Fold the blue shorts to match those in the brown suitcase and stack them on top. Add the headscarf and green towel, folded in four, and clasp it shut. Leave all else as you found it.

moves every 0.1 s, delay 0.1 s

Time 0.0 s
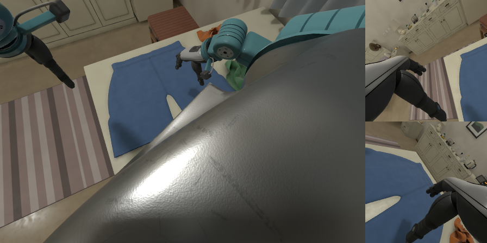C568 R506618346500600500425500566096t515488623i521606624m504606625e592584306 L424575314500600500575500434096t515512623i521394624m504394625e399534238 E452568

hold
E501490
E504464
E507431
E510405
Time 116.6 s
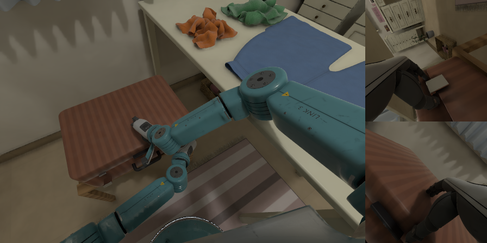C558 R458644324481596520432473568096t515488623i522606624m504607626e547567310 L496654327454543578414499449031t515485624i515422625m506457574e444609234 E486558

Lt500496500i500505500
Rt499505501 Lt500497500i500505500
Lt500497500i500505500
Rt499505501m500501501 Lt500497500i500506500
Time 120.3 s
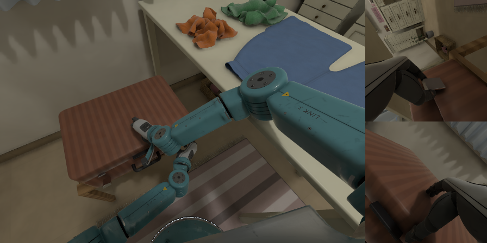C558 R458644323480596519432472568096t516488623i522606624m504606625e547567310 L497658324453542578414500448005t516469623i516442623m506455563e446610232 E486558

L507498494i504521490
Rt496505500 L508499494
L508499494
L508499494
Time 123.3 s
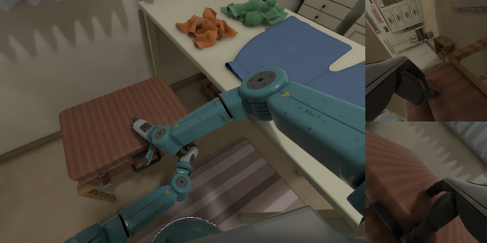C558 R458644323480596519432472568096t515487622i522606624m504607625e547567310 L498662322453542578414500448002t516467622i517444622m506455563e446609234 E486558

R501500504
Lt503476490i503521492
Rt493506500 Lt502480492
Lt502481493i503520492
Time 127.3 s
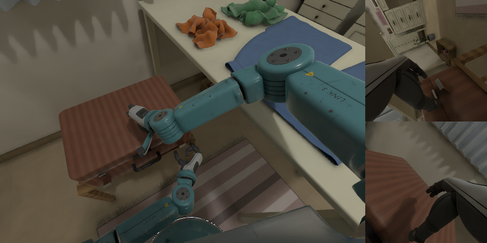C558 R461619325481596520432472568096t514490623i522606624m504606625e554553316 L500653311454543578414501449040t515491624i515415625m506457574e441611225 E486558

R504459511e509469506 L488491485t500502500i500499500
R503458512 L488490485t500504500i500496500
R504458511 L488491485t500502500i500499500
R504458511 L488491485t500504500i500496500
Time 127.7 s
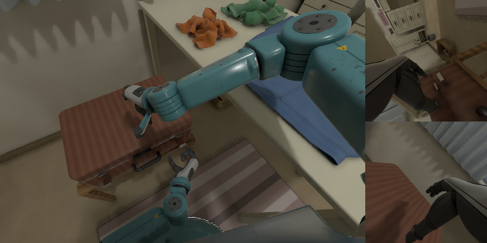C558 R462601330481596519432473568096t515488623i522606624m504606625e558541318 L495649304454543578414501449045t515494625i515412625m506457574e435612219 E486558

R504458511e508468500 L488491485t500502500i500498500
R508462510501501500500 L488492487502500496500t500505500i500495500
R514468510501502501500 L487494490504499491500t500502500i500498500
R520474510502503501500 L486496492505498488500t500505500i500495500
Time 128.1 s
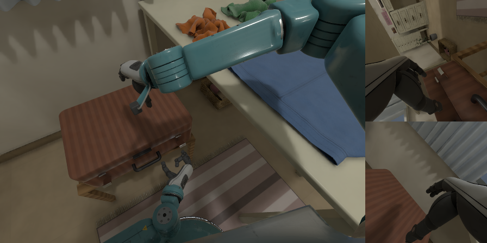C558 R466585334480596521433472569096t515488623i522606624m504606625e563530318 L490646298457544579414507449050t515498625i515408626m506457574e428611213 E486558

R522476508502503502500 L485497493506497486500t500502500i500498500
R522477508502503502500e523485495 L485497492506497485500t500506500i500494500
R522477508502503502500 L485497493506497485500t500502500i500498500
R522477508503503502500 L485497493507498485500t500506500i500494500
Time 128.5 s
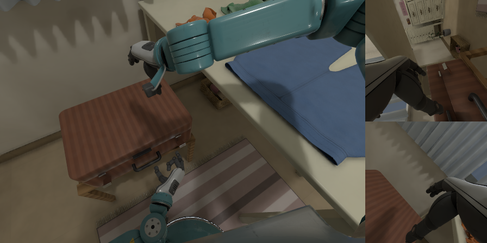C558 R476575338479595525437467571096t515488623i522606624m504606625e574524316 L483645295463546581421530447058t515503625i515403626m506457574e421609208 E486558

R522477508503503502500 L485498493507498485500t500502500i500498500
R522477509502503502500 L485498493506497485500t500506499i500494499
R522477509502503502500 L485498492506497485500t500502500i500499500
R522476508502503502500 L485498492506497485500t500506499i500495499
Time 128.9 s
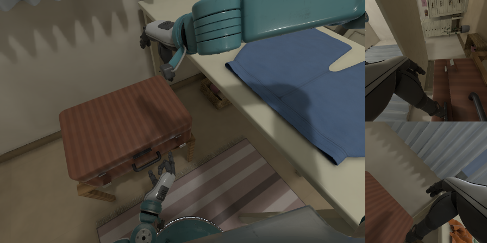C558 R484566341477593529441463572096t515488623i522606624m504606625e581521313 L478644293470545584430549448064t515507624i515398625m506457574e416607206 E486558

R522477508502503502500e521490489 L486497493507498484500
R525480508502503501500e523493488 L487497497507498484500
R529486508502503501500e527497486 L489499503506497485500
R531489508502503501500e528501485 L490500507506497485500
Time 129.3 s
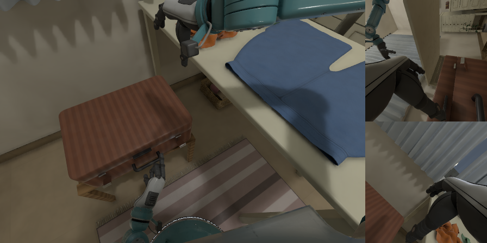C558 R494557345476591533445460573096t515488623i522606624m504606625e592518308 L472642290477543587445568452069t515511623i515397625m506457574e412605205 E486558

R532490508502503501500e527503484 L490501508506497485500
R531490507502502501500e527502482 L490501508506498485500
R532491507502502501500 L491500508506498485500
R532490508502503501500 L491500508506497485500
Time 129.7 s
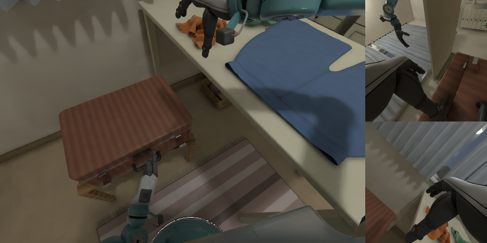C558 R510552349475590537449456574096t515488623i522606624m504606625e606519299 L468642294484539591466584458070t515512623i515397625m506457574e413606209 E486558

R532490508502503501500 L491501508506497485500
R532490507502502501500 L490501508506497485500
R532490507502502502500 L490500508506497485500
R532490508502503502500 L491500508506497485500
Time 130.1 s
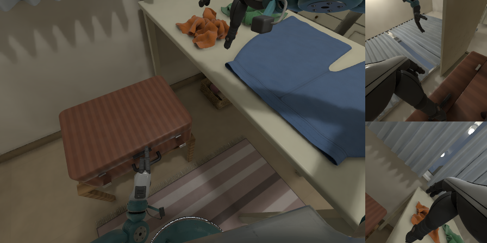C558 R523547352475588540453452574096t515488623i522606624m504606625e616523291 L464643298489534593488593465070t515512623i515397625m506457574e416607212 E486558

R531491508502503501500 L491501508506498485500
R522494505 L493501505505498489500
R509497502 L497500502
hold
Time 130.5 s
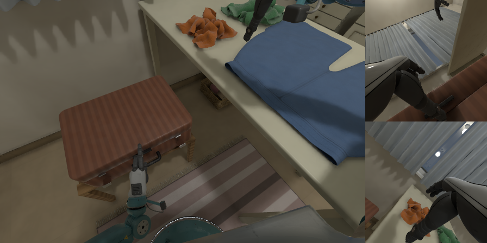C558 R532545354475587543455451574096t515488623i522606624m504606625e621525285 L461642300491529595503596471070t515512623i515397625m506457574e419608215 E486558

hold
R500500500
hold
Li501498499
Li502498499m500500508
Li504497500m499491529
Li505496499m498463546
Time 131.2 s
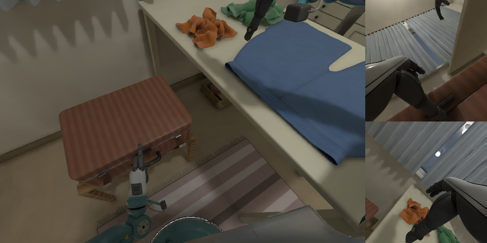C558 R532545354475587543455451574096t515488623i522606624m504606625e621525285 L461642300491529595503596471069t515512623i516398625m506457579e419609215 E486558

Lm498440541
Lm499453523
Lm500472504
Lm500487499
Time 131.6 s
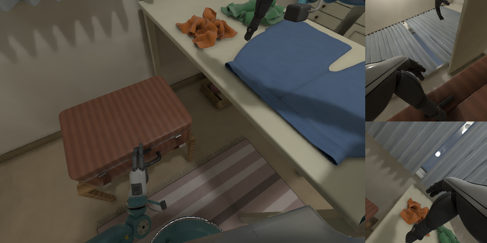C558 R532545354475587543455451574096t515488623i522606624m504606625e621525285 L461642300491529595503596471096t515512623i520394624m504406626e419609215 E486558

hold
Lm500495500
hold
hold
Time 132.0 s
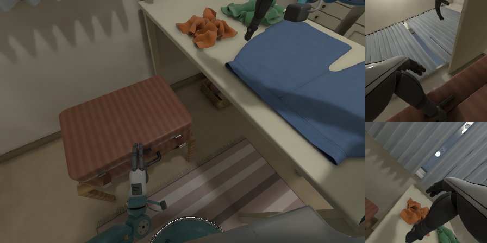C558 R532545354475587543455451574096t515488623i522606624m504606625e621525285 L461642300491529595503596471096t515512623i521394624m504393625e419609215 E486558

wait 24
L499500502
L498501505
L497501506
L497501505
L497501505
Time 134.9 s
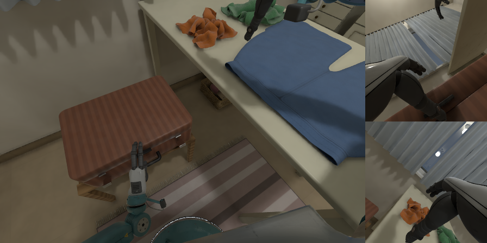C558 R532545354475587543455451574096t515488623i522606624m504606625e621525285 L460643302491529595503596471096t515512623i521394624m504393625e419608216 E486558

L498501505
L498501505
L497500505
L497500505
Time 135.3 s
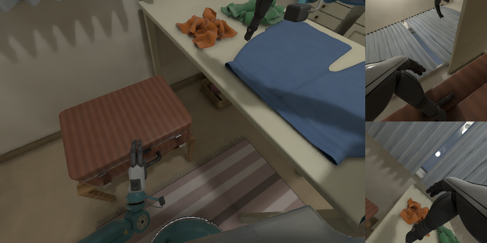C558 R532545354475587543455451574096t515488623i522606624m504606625e621525285 L459643304491529595503596471096t515512623i521394624m504393625e419608217 E486558

L497501505
L498501505
L498501505
L498500506
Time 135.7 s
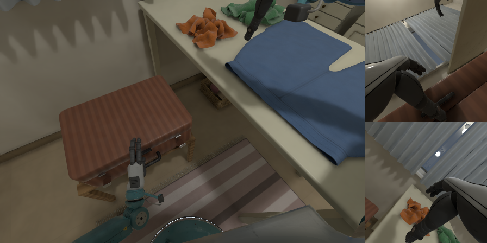C558 R532545354475587543455451574096t515488623i522606624m504606625e621525285 L458643306491529595503596471096t515512623i521394624m504393625e419608218 E486558

L498500506
L498500505
L498500505
L498500506
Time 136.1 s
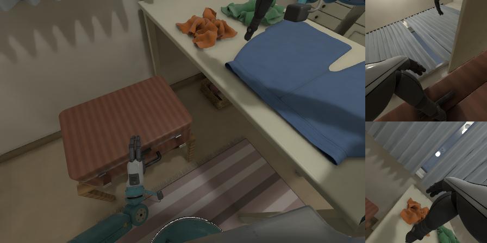C558 R532545354475587543455451574096t515488623i522606624m504606625e621525285 L458643308491529595503596471096t515512623i521394624m504393625e419608220 E486558

hold
hold
L500500500
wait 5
L500497500
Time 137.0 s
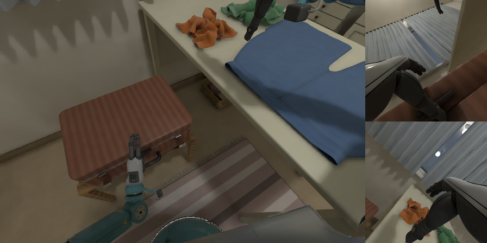C558 R532545354475587543455451574096t515488623i522606624m504606625e621525285 L457643310491529595503596471096t515512623i521394624m504393625e419608221 E486558

L500495500
L500494500499500501500
L500493501
L500493501
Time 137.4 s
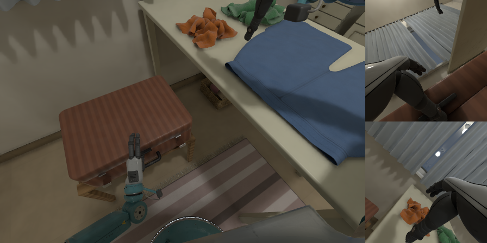C558 R532545354475587543455451574096t515488623i522606624m504606625e621525285 L457641310491530595503595470096t516516622i521394624m504393625e418608220 E486558

L500493500t499495502
L500493500t499494502
L499493500t499492502
L499493501t499491503
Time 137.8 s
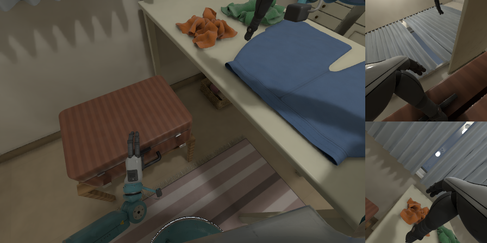C558 R532545354475587543455451574096t515488623i522606624m504606625e621525285 L457639310491530595502595470096t515517621i521394624m504393625e417607219 E486558

L500493501t499491503
L500494501t499492503
L499494501t499490503
L499493501
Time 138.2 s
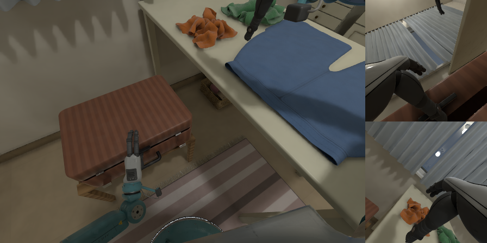C558 R532545354475587543455451574096t515488623i522606624m504606625e621525285 L457637310491530595503595470096t515514622i521394624m504393625e415607219 E486558

L499493501t499490503
L499493502
L499493502
hold
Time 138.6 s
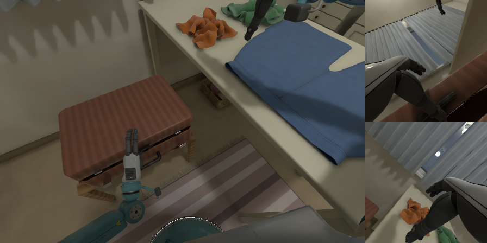C558 R532545354475587543455451574096t515488623i522606624m504606625e621525285 L457634310491530595503595470096t515513623i521394624m504393625e414606218 E486558

hold
hold
hold
hold
hold
hold
hold
hold
Lt499492502
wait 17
Lt498492501
hold
hold
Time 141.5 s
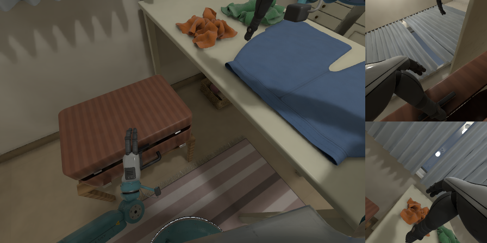C558 R532545354475587543455451574096t515488623i522606624m504606625e621525285 L457634311491530595503595470096t515511623i521394624m504393625e413606218 E486558

hold
Lt499495501
Lt499498500
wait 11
L497485505496499498500
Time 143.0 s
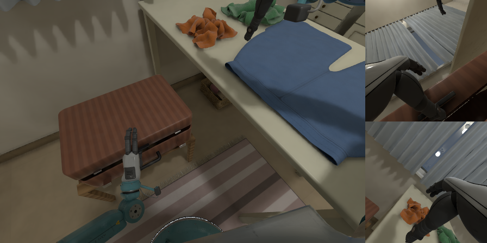C558 R532545354475587543455451574096t515488623i522606624m504606625e621525285 L457634311491530595503595470096t516510623i521394624m504393625e413606218 E486558

L495469509492499495500e480492496
Re500497499 L493461512491500494500e486494499
L493464512491501495500e482490498
L495476507495501497500e488493501
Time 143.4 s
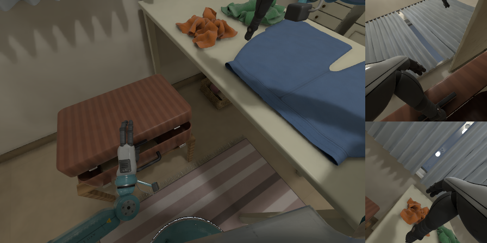C558 R532544354475587543455451574096t515488623i522606624m504606625e621525284 L455624314492540591509592461096t516511622i521394624m504393625e408604216 E486558

L498490503
L500499500500500500500
L500499500
hold
L499498500
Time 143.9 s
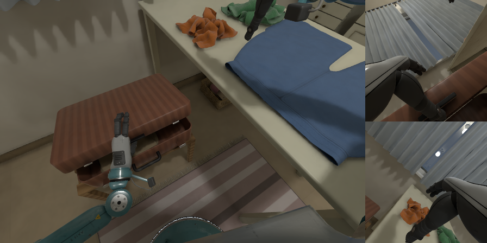C558 R532544354475587543455451574096t515488623i522606624m504606625e621525284 L454618315493544590511590457096t515511622i521394624m504393625e405602216 E486558

L497490504497500498500t498496500
L494481509494500497500
L493475512493500496500
L492473513492500496500
